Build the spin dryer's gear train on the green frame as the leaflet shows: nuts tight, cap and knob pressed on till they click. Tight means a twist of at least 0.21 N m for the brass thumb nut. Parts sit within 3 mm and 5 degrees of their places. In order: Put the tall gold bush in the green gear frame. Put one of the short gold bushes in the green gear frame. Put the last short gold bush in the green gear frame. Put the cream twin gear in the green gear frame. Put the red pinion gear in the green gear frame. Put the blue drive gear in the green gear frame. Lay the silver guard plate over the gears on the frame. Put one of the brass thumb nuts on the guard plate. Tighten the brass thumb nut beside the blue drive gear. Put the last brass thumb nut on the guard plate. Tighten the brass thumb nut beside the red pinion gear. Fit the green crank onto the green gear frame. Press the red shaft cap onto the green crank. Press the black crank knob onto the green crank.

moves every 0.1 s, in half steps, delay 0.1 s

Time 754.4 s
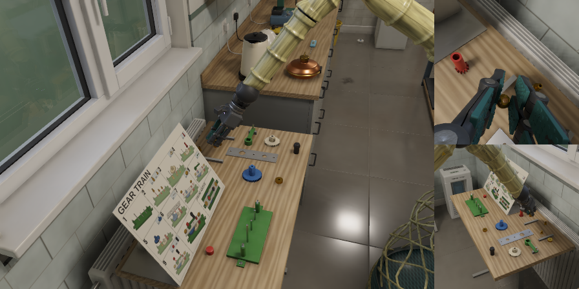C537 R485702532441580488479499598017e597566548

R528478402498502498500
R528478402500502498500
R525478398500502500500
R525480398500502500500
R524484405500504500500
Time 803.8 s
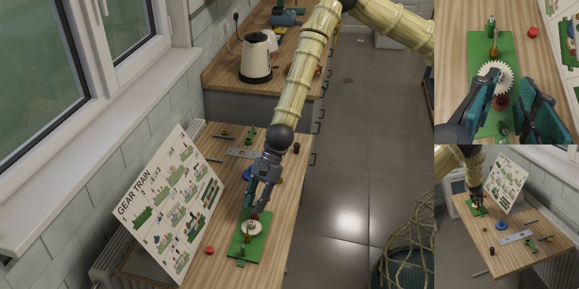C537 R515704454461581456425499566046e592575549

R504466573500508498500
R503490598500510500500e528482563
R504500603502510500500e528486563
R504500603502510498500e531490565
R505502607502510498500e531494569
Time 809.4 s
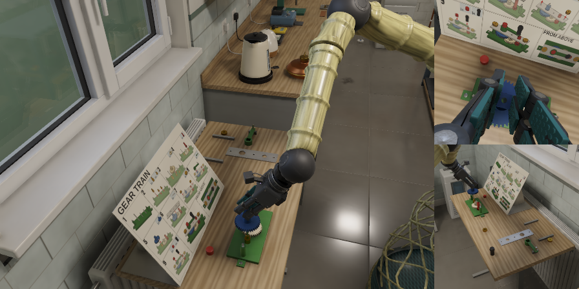C537 R508689431446582519532500595017e587582513

hold
R500502500
R500508500
R502516498
R502522498
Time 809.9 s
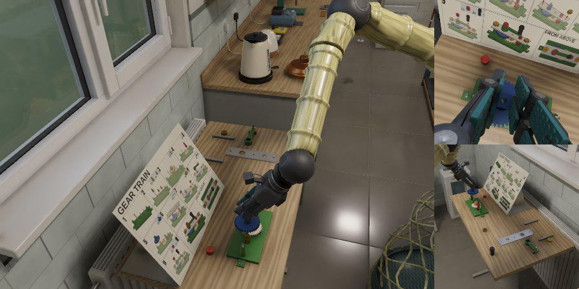C537 R508690431446582518532500595017e587583513

R500524500
R500524502e492516500
R500522500e492516500
R500514500e496510499
hold
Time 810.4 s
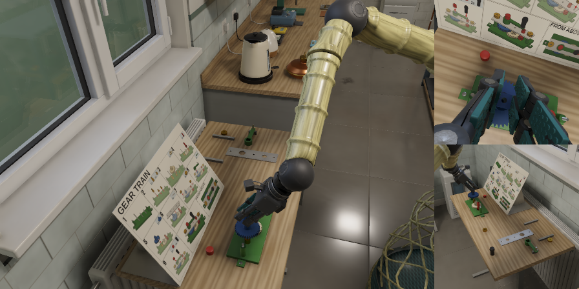C537 R508697431446582518532500595017e585586512

hold
hold
hold
R500504500
R502508502
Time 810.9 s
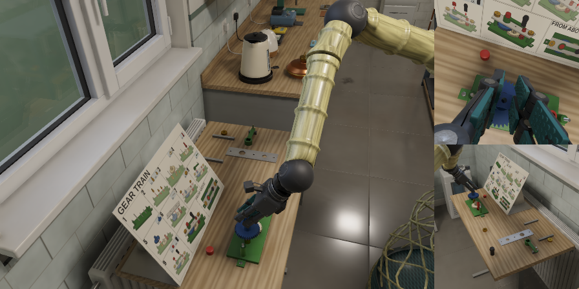C537 R508697431446582518532500595017e585586512

R502510502
R500510500
R500510500
R500510500
R500510500
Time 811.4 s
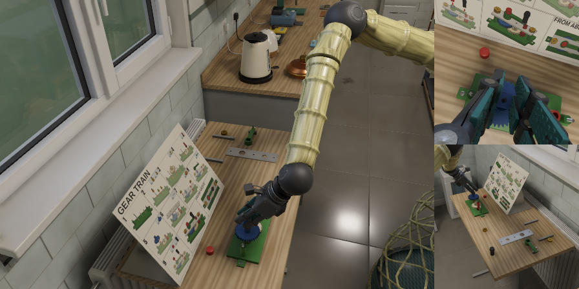C537 R508700431446582518532500595017e584588511

R502510500
R502510500
R500510500
R500510500
R502510500
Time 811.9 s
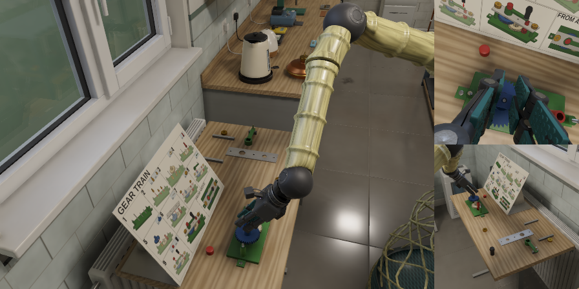C537 R508703431446582518532500595017e584589510

R502510500e496510501
R502510500e495512503
R500510500
R500508500
R500504500
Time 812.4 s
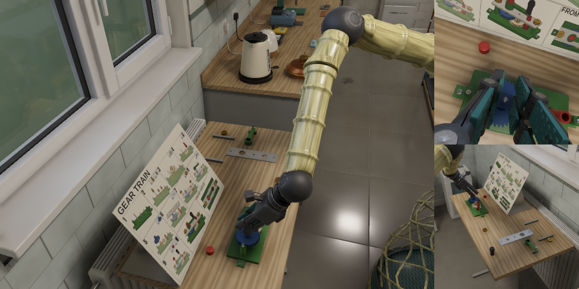C537 R508706431446582518532500595017e583591510

hold
hold
hold
R500502500500500502510
R500502500500500502507
hold
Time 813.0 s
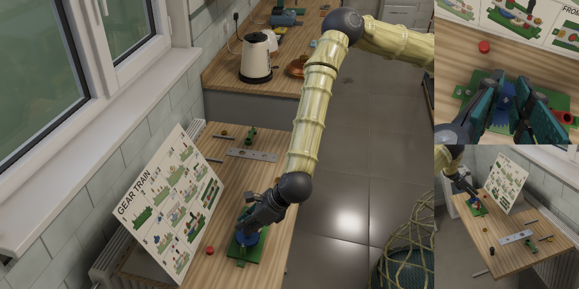C537 R508707431445581518532500595027e583591510

R502498500
hold
hold
hold
R500476500499500496500
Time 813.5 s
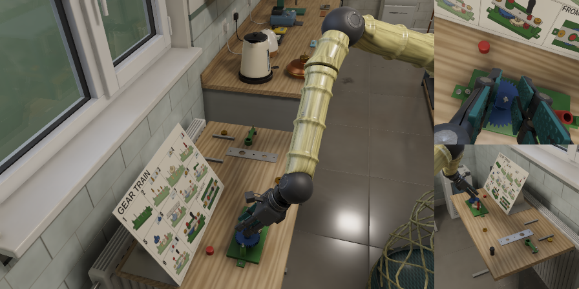C537 R508706431445581518532500595025e583591510

R501452504498500492540
R504442528495500489540e505472552
R506452556495500487540e505476579
R508472582495500485534e506480595
R512492600494500483500e505490607
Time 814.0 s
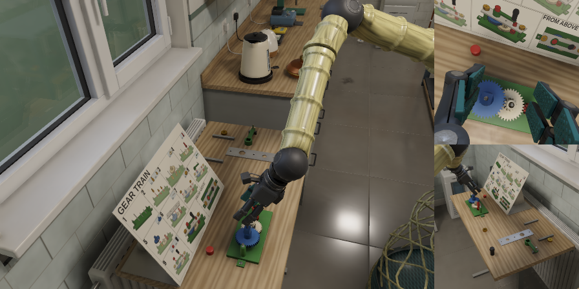C537 R509695442454587515532500595079e585584526

R513500606494500483500e508496611
R514502610494500483500e512500610
R514502610494500483500e516504609
R513500608494500483500e519508604
R513502608496500482500e522510602
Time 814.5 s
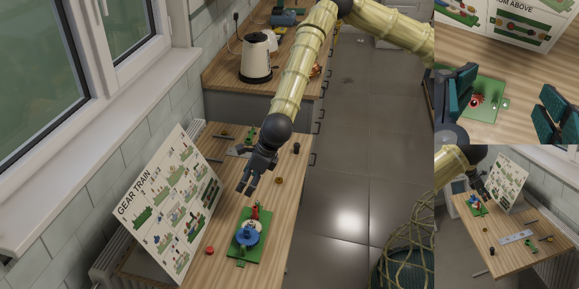C537 R512695472468594510531500595082e588584556

R513500608496500482500e526512599
R513502608494502483500e529514596
R513502608494502483500e531518594
R513500608497500484500e534520589
R513500606497500484500e534522583
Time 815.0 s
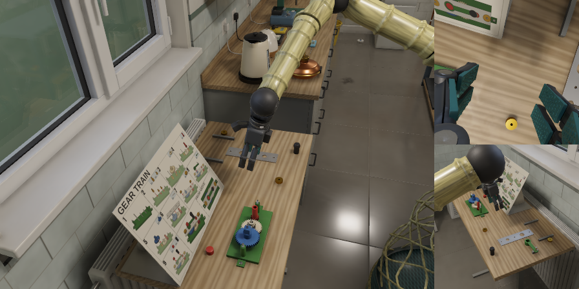C537 R516695502483598505531500595082e596588583

R513500606494500483500e538520580
R513500606494500483500e537522574
R513510606496500482500e533530568
R512522600497500484500e529534559
R510548582498500490500
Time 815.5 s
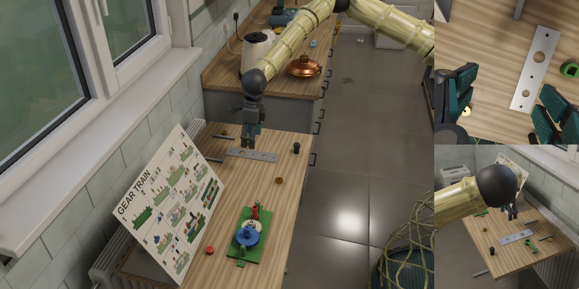C537 R519697531498600500531500595082e606596603

R507568560
R504568538
R504552518e495528507
R503526505
hold
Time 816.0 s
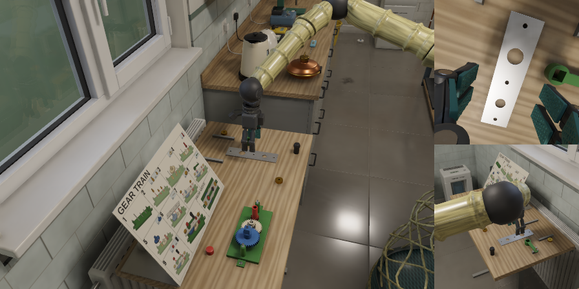C537 R520712541500600500531500595082e607603607

hold
hold
R500520502500500500486
R501540504
R500548502
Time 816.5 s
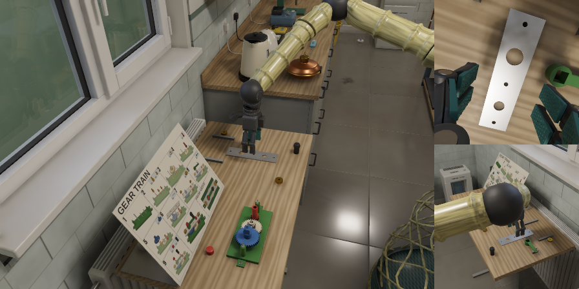C537 R520716542500600500531500595070e606605607

R500542500
R502532500
R502522500
R500510498
hold
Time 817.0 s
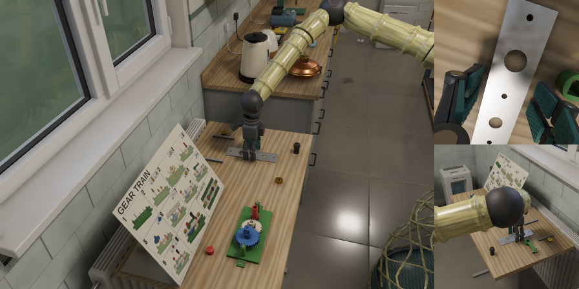C537 R520725542500600500531500595068e604608606

hold
R502498500500500500474
hold
hold
R500500498
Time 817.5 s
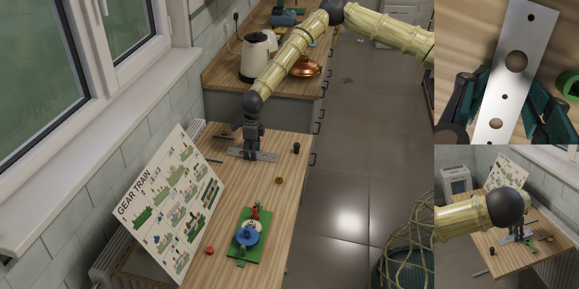C537 R520724542500600500531500595054e604608606

hold
hold
R500488500e503502505
R500474500500502500500
R500462498500508500500
R502452498500518500500
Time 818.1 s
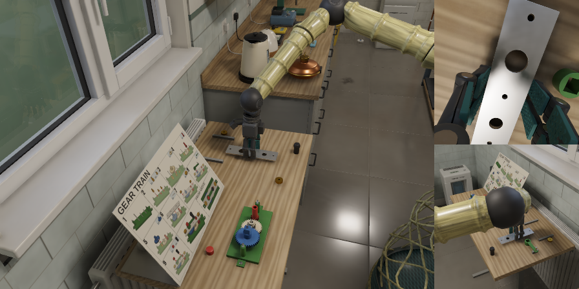C537 R520720542500600500534500594054e605606607

R502444498500532500500
R502440500500544498500e513468501
R501438494500558498500e509466496
R499440486502568500500e508460488
R502448471502572500500e501458477
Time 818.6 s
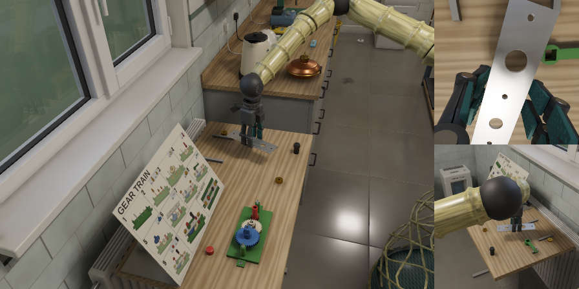C537 R520704541500600500573500568054e608597606

R503458458500574500500e493458469
R503470450500574500500e488460462
R504484444500572500500e482466455
R504492442500572500500e481468449
R505496439500572500500e480470447
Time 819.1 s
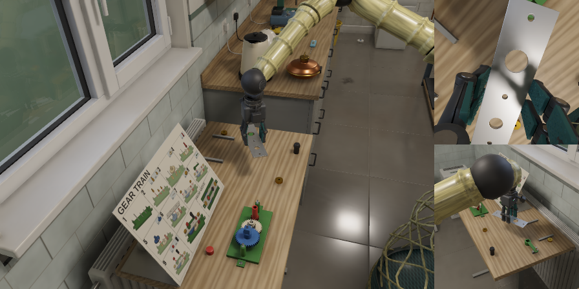C537 R521697527500600500600500504054e605586595

R503496438500574500500e480472445
R503496440500574500500e481468441
R503498440500574500500e480470439
R501498440500574500500e482472436
R499498441500574500500e483472432
